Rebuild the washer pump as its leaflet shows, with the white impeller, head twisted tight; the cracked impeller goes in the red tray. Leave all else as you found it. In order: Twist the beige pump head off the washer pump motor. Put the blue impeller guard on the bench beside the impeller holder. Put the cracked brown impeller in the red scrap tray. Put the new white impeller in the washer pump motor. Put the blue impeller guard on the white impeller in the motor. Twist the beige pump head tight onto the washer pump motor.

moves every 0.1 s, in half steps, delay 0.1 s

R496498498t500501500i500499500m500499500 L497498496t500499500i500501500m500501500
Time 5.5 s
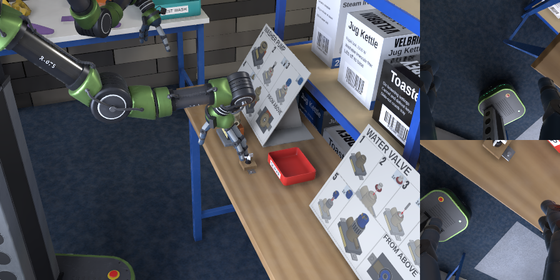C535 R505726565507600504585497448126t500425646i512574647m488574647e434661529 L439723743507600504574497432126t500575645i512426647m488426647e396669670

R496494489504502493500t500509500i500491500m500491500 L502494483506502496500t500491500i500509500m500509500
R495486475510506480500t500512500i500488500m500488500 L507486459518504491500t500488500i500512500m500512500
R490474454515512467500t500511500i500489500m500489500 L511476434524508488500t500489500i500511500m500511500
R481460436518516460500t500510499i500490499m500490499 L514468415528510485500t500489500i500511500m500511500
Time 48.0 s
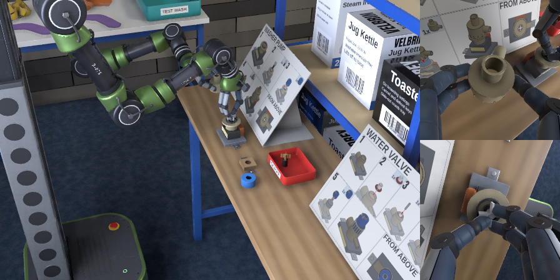C535 R514737629497597477426482436000t500493644i512510646m488504645e429708593 L501729668577559476470500405048t500534645i512469646m488469646e379713684

R498498500
Rt500520489i500479489m500484491
Rt500507497i500492497m500494497
Rt500499500i500501500m500501500
Rt500498500i500502500m500502500
Rt500497500i500503500m500503500
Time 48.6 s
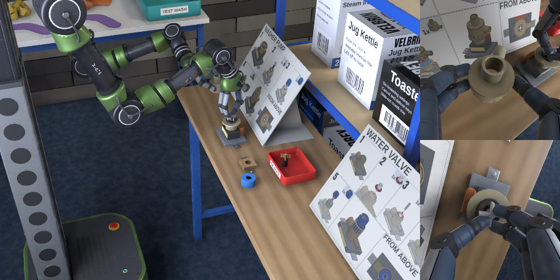C535 R514737629497597477425483436000t500492645i512511647m488505645e429708593 L501729668577559476470500405048t500534645i512469646m488469646e379713684

Rt500497500i500503500m500504500
Rt500490500i500509500m500511501
Rt500488500i500509499m500511501
Rt500487501i500504500
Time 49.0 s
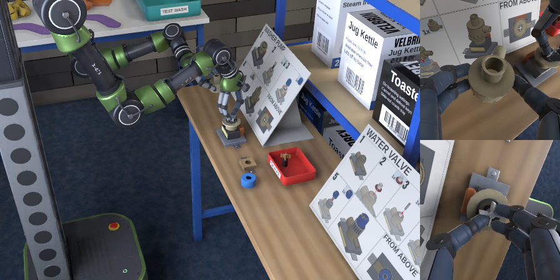C535 R514737629497597477425482436007t500488645i512516647m488510646e429708593 L501729668577559476470500405048t500534645i512469646m488469646e379713684

Rt500488502i500499500
R500498500t500485501i500502500m500506500
R498478498t500487500i500511500m500513500
R499460492500496498500t500485500i500518500m500520500
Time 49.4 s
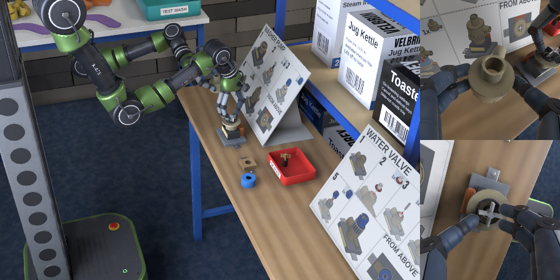C535 R514737629497597477426482436028t500474645i512520647m488519646e429708593 L501729668577559476470500405048t500534645i512469646m488469646e379713684

R502456468499486490500t500490500
R506468440497474484500
R507482422496464478500m500504500
R508490420494460475500
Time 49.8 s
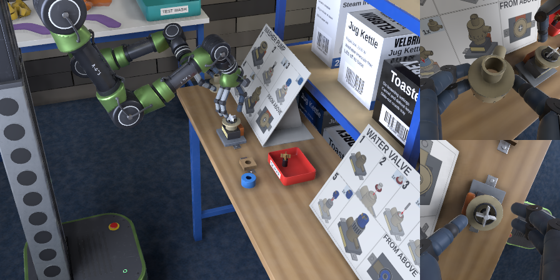C535 R514731625502597477429485431059t500461645i512537647m488537646e429708591 L501729668577559475470500405048t500534645i512469646m488469646e379713684

R507496424494458475500
R507498428494460475500i500501500
R507500432494460475500
R507502434496460476500
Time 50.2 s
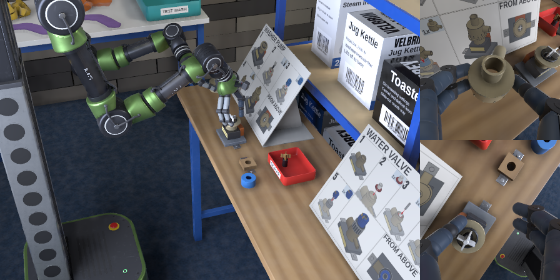C535 R516730612521595477446492416060t500460645i512538647m488538646e420712584 L501729668577559475470500405048t500534645i512469646m488469646e379713684

R506504436496458476500
R506504436496458474500
R506504438494458474500
R506506438494458474500
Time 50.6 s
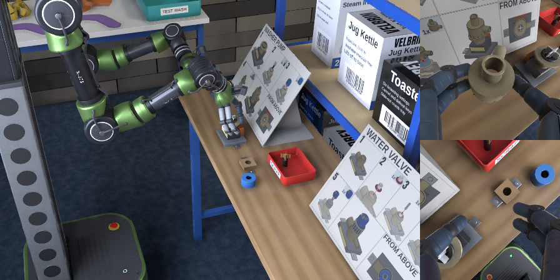C535 R518731601540590482467496406061t500460645i512538647m488538646e412713579 L501729668577559475470500405048t500534645i512469646m488469646e379713684

R506506438494458475500
R506506438494460475500
R506510438496460476500
R506510438496458474500
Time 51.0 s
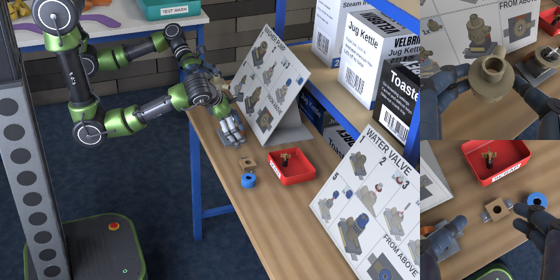C535 R520732591556583491490496401061t500460645i512538647m488538646e406714577 L501729668577559475470500405048t500534645i512469646m488469646e379713684

R508512436496458474500
R506516436494458474500
R509518434494460475500
R509522432494460475500
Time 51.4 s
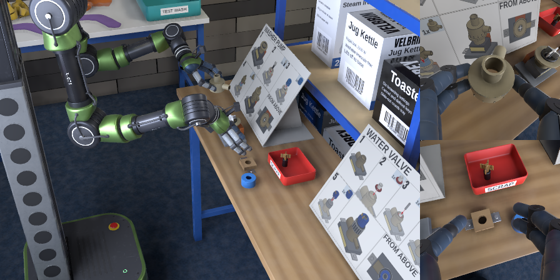C535 R522734580568573504513493401061t500460645i512538647m488538646e404714576 L501729668577559475470500405048t500534645i512469646m488469646e380713684

R509530430494458475500
R509538432494460475500
R508546444496464478500
R505546460497472482500
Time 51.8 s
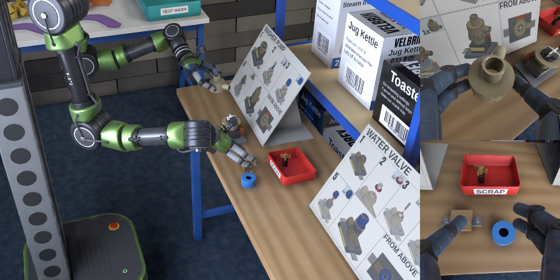C535 R524739569575563519535487407061t500460645i512538647m488538646e409714573 L501729668577559476470500405048t500534645i512469646m488469646e379713684

R502534478497482490500
hold
hold
R496500500500500500500
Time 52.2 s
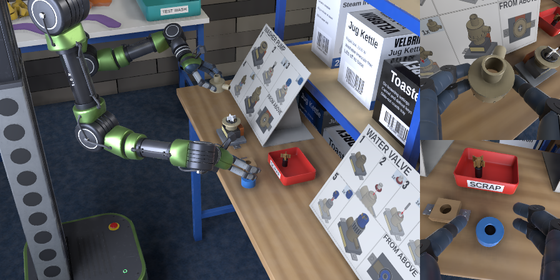C535 R525745564577557528546482413061t500460645i512538647m488538646e412713570 L501729668577559476470500405048t500534645i512469646m488469646e380713684

hold
hold
R498510500
R500522500
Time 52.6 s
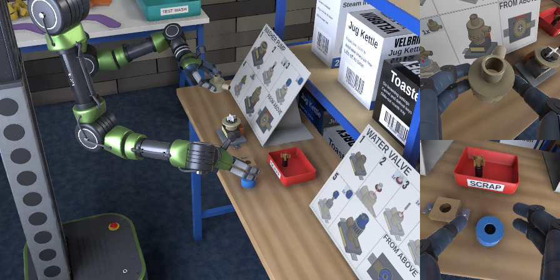C535 R525745564577557529546482413061t500460645i512538647m488538646e412713570 L501729668577559476470500405048t500534645i512469646m488469646e379713684

R500532500
R500534500
R498532500
R498526500
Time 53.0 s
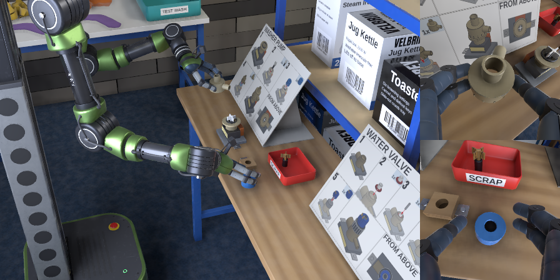C535 R525750564577557529546482413061t500460645i512538647m488538646e412713570 L501729668577559476470500405048t500534645i512469646m488469646e379713684

hold
hold
hold
Rt500504500i500496500m500496500
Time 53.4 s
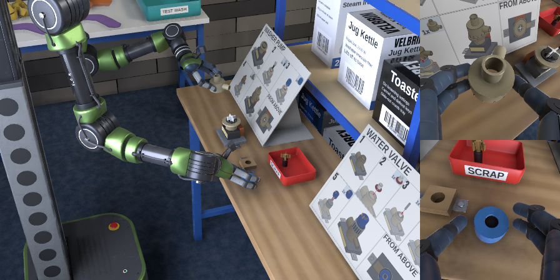C535 R525753564577557529546482413061t500460645i512538647m488538646e413713570 L501729668577559476470500405048t500534645i512469646m488469646e379713684

Rt500512500i500488500m500488500
Rt500512500i500488500
Rt500511500i500489500m500489500
Rt500503499i500497499m500497499
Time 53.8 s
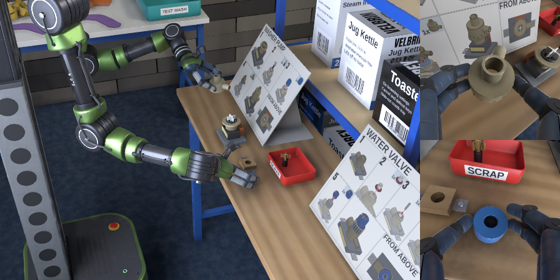C535 R525753564577557528546482413041t500470645i512529647m488529647e413713570 L501729668577559476470500405048t500534645i512469646m488469646e379713684

Rt500505499i500497499m500495499
Rt500508497i500496498m500492498
Rt500508498
Rt500509498i500495499m500490498
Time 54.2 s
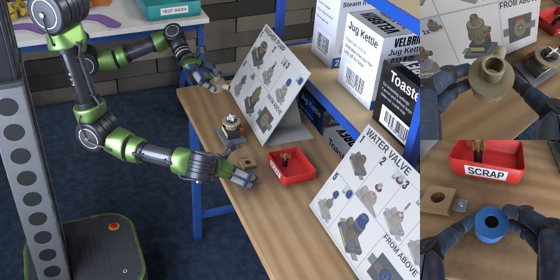C535 R525753564577557528546482413037t500472645i512524645m488529647e413713570 L501729668577559476470500405048t500534645i512469646m488469646e379713684

Rm500489498
hold
hold
R498476502
R496450506500502500500
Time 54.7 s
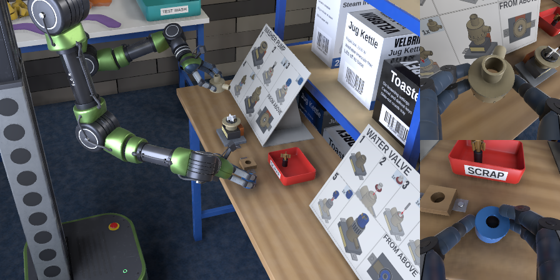C535 R525753564577557528546482413034t500474645i512520645m488530647e413713570 L501729668577559476470500405048t500534645i512469646m488469646e379713684

R492422524500506500500
R489408545500510500500
R485408575500514498500
R481416597500516498500
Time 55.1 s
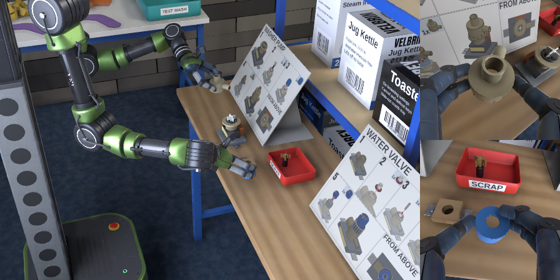C535 R525743567577558526543482412034t500474645i512520645m488530647e410714571 L501729668577559476470500405048t500534645i512469646m488469646e379713684

R476432617500518498500
R475444625500520498500
R473458630500520498500
R473466632502520498500
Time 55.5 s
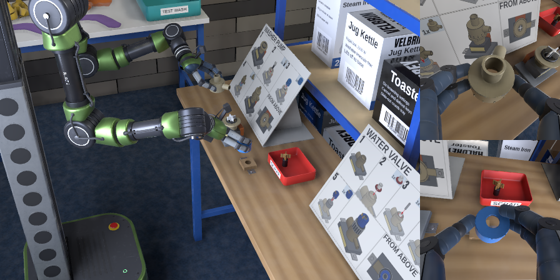C535 R522731584580558517533482408034t500474645i512520645m488530647e401714576 L501729668577559476470500405048t500534645i512469646m488469646e379713684

R472474634502520498500
R472482634502518498500
R475490631502516500500
R475496623502514500500
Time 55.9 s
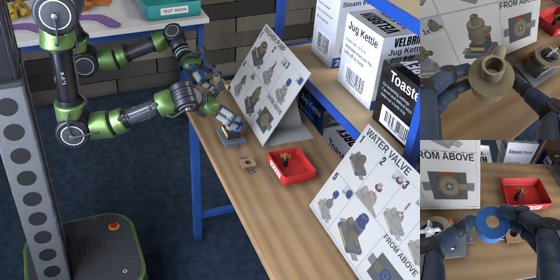C535 R518727607581557507522481404034t500474645i512520645m488530647e393714576 L501729668577559476470500405048t500534645i512469646m488469646e380713684

R479502603500510500500
R482508579500508498500
R489514549t500506499m500487497
R492520524
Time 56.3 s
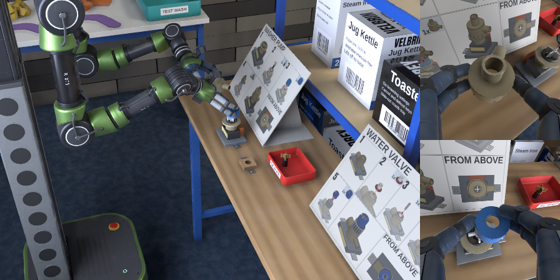C535 R514727625582558501514481403034t500474645i512520645m488530647e394714575 L501729668577559476470500405048t500534645i512469646m488469646e380713684

R495516508
Rt500508498i500499500
hold
hold
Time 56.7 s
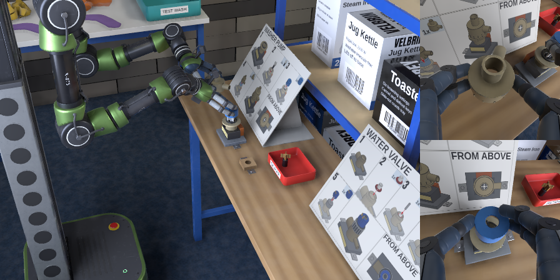C535 R514730628582557501513482403034t500473645i512520645m488529647e394714575 L501729668577559476470500405048t500534645i512469646m488469646e380713684

hold
R498502500
R498506500
R498510500
R498510500
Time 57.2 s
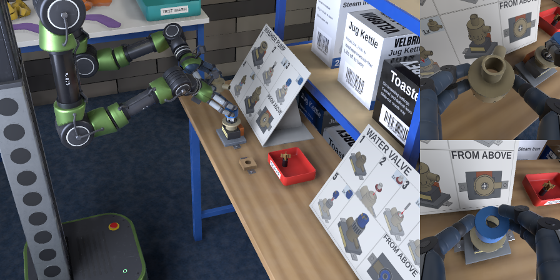C535 R514730628582557501514482403034t500473645i512519645m488529647e394714575 L501729668577559476470500405048t500534645i512469646m488469646e380713684

R498510500
R498510500
R498512500
R498512500
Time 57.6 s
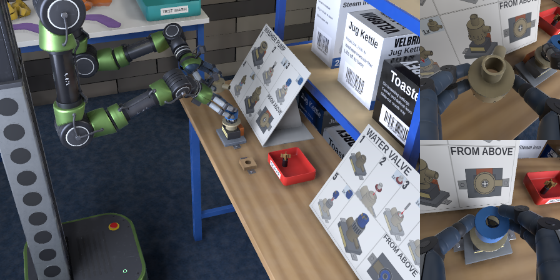C535 R514732628582557501514482403034t500473645i512519645m488529647e393714574 L501729668577559476470500405048t500534645i512469646m488469646e380713684

R498512500
R498512500
R498512500
R498512500
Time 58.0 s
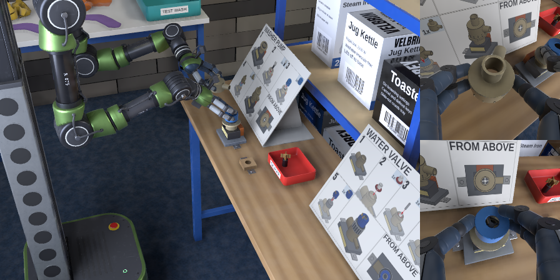C535 R514734628582557501514482403034t500473645i512519645m488529647e393714574 L501729668577559476470500405048t500534645i512469646m488469646e380713684

R498508500
hold
R498502500
hold
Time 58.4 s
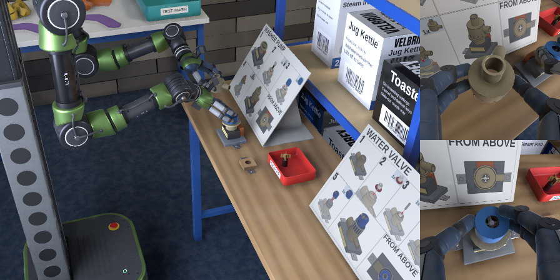C535 R514736628582557501514482403034t500473645i512519645m488529647e393714574 L501729668577559476470500405048t500534645i512469646m488469646e380713684

hold
hold
Rt500504500m500493499
Rt500499500m500499500
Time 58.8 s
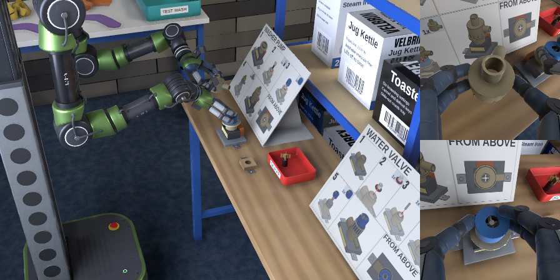C535 R514736628582557501514482403034t500473645i512519645m488529647e393714574 L501729668577559476470500405048t500534645i512469646m488469646e380713684

Rt500499500i500502500m500502500
Rt500497500i500503500m500503500
Rt500496500i500505500m500504500
Rt500493500i500512501m500506500
Ri500512501m500503499 Li500525492m500525492
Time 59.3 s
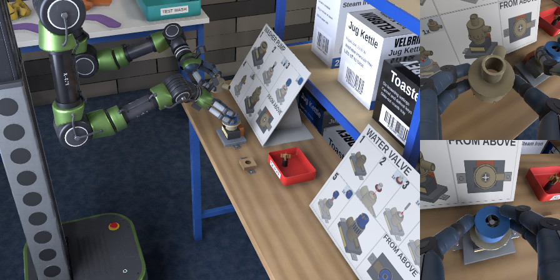C535 R514736628582557501514482403040t500470645i512521645m488532647e393714574 L501729668577559476470500405048t500534645i512469646m488469646e380713684

Ri500510501
Ri500506501m500499500
hold
R498486500t500491500i500510500m500508500
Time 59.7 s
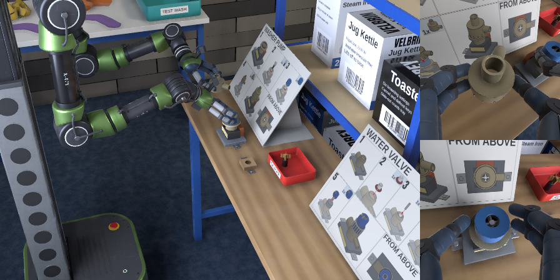C535 R514736628582557501514482403052t500465645i512533646m488535646e393714574 L501729668577559476470500405048t500534645i512469646m488469646e380713684

R498464500i500509500m500508500
R501442488502500500500 L501498486500494500500
R505426464504502502500 L507494464500484500500
R509426434508504505500 L512490441500474500500
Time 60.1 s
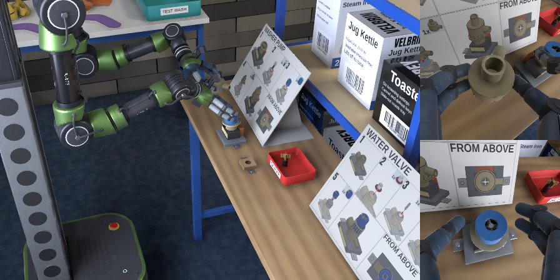C535 R514732628582557501514482403068t500457645i512542646m488542647e393714574 L501729668577559476470500404048t500534645i512469646m488469646e379713684

R513434407510506505500 L517486427500464500500
R516450387512508505500 L518486421498456500500
R517464375512508507500 L517486423498452500500
R519476371512508507500 L515488425498452500500
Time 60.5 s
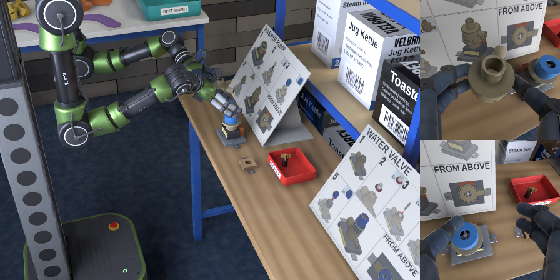C535 R516721614580559502512487401070t500456645i512543646m488543647e394714576 L504727657580560491489500401048t500534645i512469646m488469646e377713681

R519484369512508507500 L515488427498452500500
R519490371512510507500 L517490427498452500500
R517498375512508505500 L517490427498452500500
R516502389510508505500 L517492425498454500500
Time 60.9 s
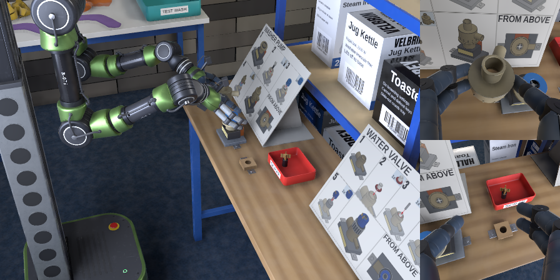C535 R519718593578562503508495400070t500456645i512543646m488543647e397714577 L507726646579560513517499401048t500534645i512469646m488469646e379713677

R512510411 L518494421498454500500
R506510440502504502500 L519500423500456500500
R502508468 L517508431500462500500
R499502488 L512514449498472500500
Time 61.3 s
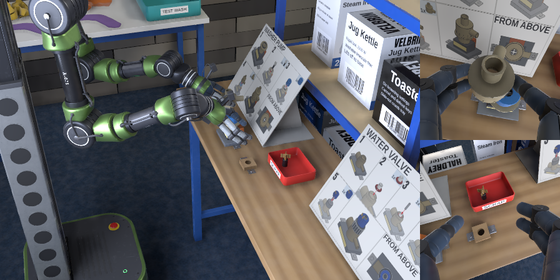C535 R522719576577564504505500400070t500456645i512543646m488543647e402714576 L511726633572561533543499410048t500534645i512469646m488469646e388710669

L504520470498484498500
L499520488
hold
L498506502500500500500
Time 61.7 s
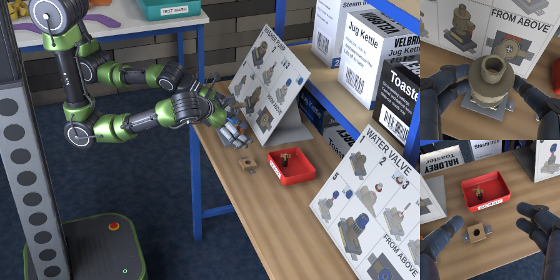C535 R522720574577564503504500400070t500456645i512543646m488543647e402714576 L512729626567561542554499416048t500534645i512469646m488469646e392708663

L498500502
hold
hold
hold
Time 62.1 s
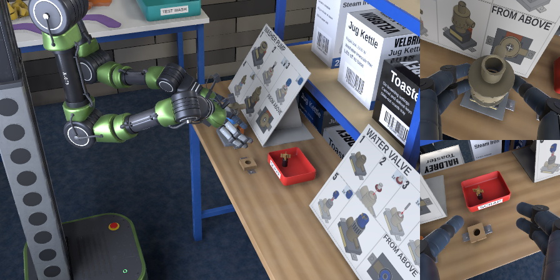C535 R522720574577564503504500400070t500456645i512543646m488543647e402714576 L512730626567561542554499416048t500534645i512469646m488469646e392708663

hold
L498498504
R498498504
L498498504
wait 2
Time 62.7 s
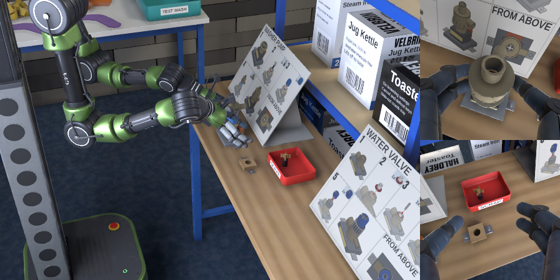C535 R522720575577564503504500400070t500456645i512543646m488543647e402714576 L512730627567561542554499416048t500534645i512469646m488469646e392708663

hold
L498500502
L498504502500502500500
L498508502500502498500
L498512500
L496512500
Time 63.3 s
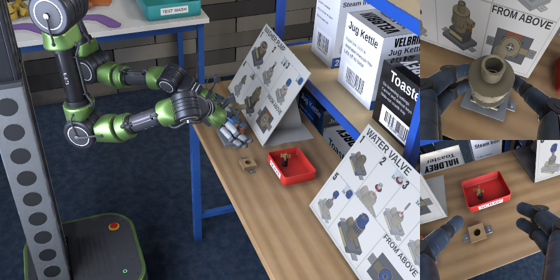C535 R522720575577564503504500400070t500456645i512543646m488543647e402714576 L513730627568561541553499415048t500534645i512469646m488469646e392708664

L496512500
L498512502
L498512502
L498512502
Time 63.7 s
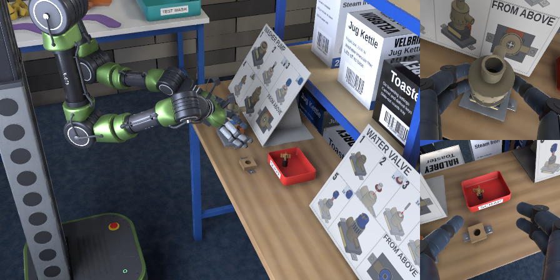C535 R522720575577564503504500400070t500456645i512543646m488543647e402714576 L512733627568560541553498415048t500534645i512469646m488469646e392708664

L498512502
L498512502
L498512502
L496510502
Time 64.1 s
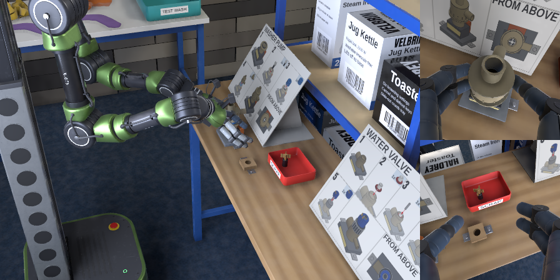C535 R522720575577564503504500400070t500456645i512543646m488543647e402714576 L513735627568560541553498415048t500534645i512469646m488469646e392708664

L496506500
hold
R496496502
hold
hold
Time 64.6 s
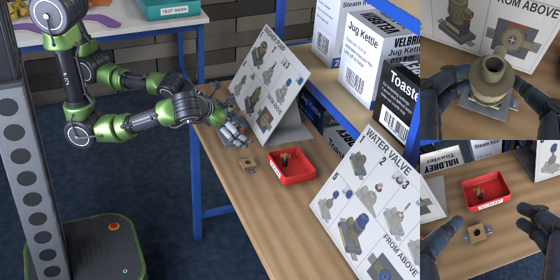C535 R522720575577564503504500400070t500456645i512543646m488543647e402714576 L513736627568560541553499415048t500534645i512469646m488470645e392708664

L496500504500510500500
L496500506500520500500
L493502508500534500500
L493502508500542500500m500524493
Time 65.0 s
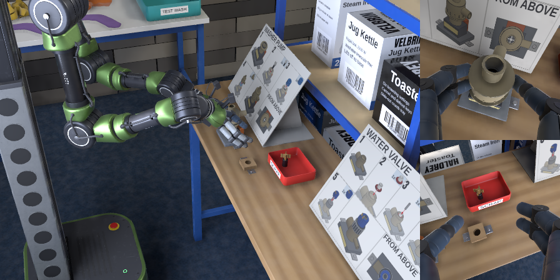C535 R522720575577564503504500400070t500456645i512543646m488543647e402714576 L513736627570560539549499413048t500534645i512469646m488470645e391709665

L495502510498548500500
L495502510498550500500
L495502510498552500500
L495502510500552500500
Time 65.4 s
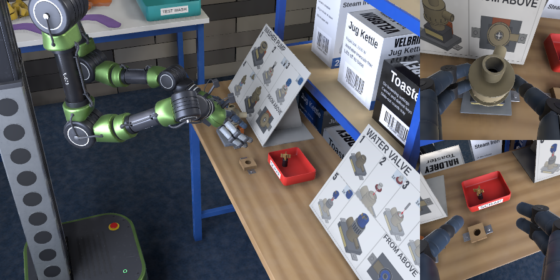C535 R522720575577564503504500400070t500456645i512543646m488543647e402714576 L513736627577561520525499403048t500534645i512469646m488470645e387711670

L495502510500552500500
L497500508500552500500
L497500508498550500500
L497500508498550500500
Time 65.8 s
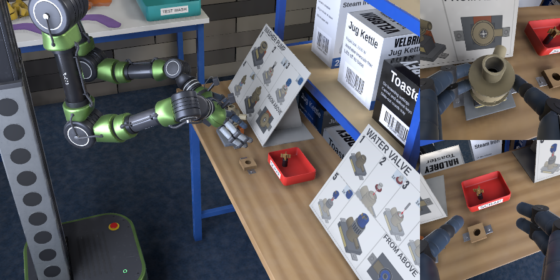C535 R522720575577564503504500400070t500456645i512543646m488543647e402714576 L513737627579561497496499400048t500534645i512469646m488470645e387711674

L497500508498552500500
L497500508498552500500
L499500508498552500500
L499500508500550500500t500466488
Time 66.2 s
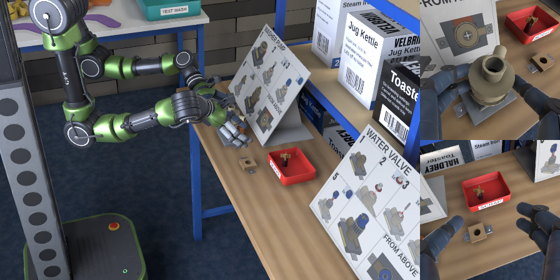C535 R522720575577564503504500400070t500456645i512543646m488543647e402714576 L513737628575561473468499405048t500534645i512469646m488470645e392710676

L500500506500540500500
L498498506500530500500
L498498504498522500500
L498498504498518500500
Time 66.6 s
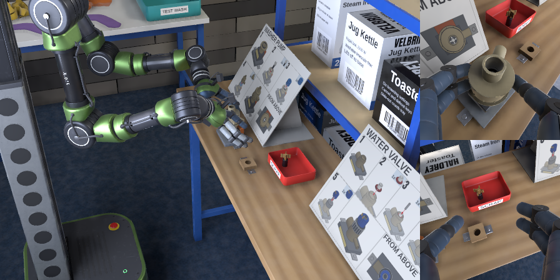C535 R522720575577564503504500400070t500456645i512543646m488543647e402714576 L513737628566560456446499416048t500534645i512469646m488469645e399707677

L498498504500516500500
L498498504500516500500
L498498504500518500500
L498498504500518500500
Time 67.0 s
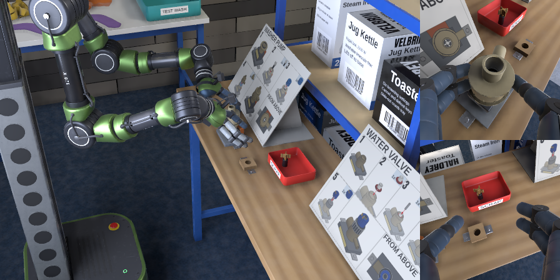C535 R522720575577564503504500400070t500456645i512543646m488543647e402714576 L513737628562560450438499422048t500534645i512469646m488469645e403705678

L498498504500518500500
L498498504500518500500
L498498504500518500500
L498498504498518502500
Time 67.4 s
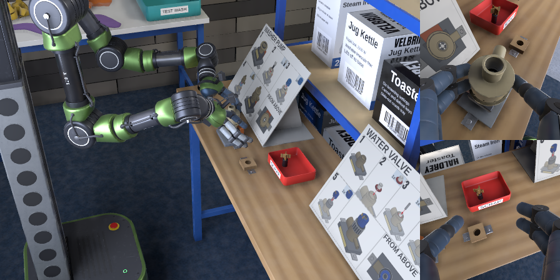C535 R522720575577564503504500400070t500456645i512543646m488543647e402714576 L513737628557560444430499428048t500534645i512469646m488469645e407703678

L498498504498518500500
L498498504500518500500
L498498502500518500500
L498500502500518500500
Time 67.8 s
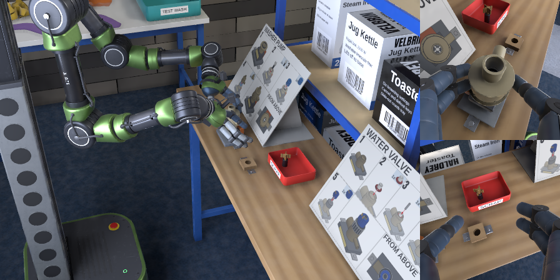C535 R522720575577564503504500400070t500456645i512543646m488543647e402714576 L513737628551560439424499435048t500534645i512469646m488469645e412701679

L498500502500520500500
L498500502500520500500
L498498502500518502500
L498498502500516502500
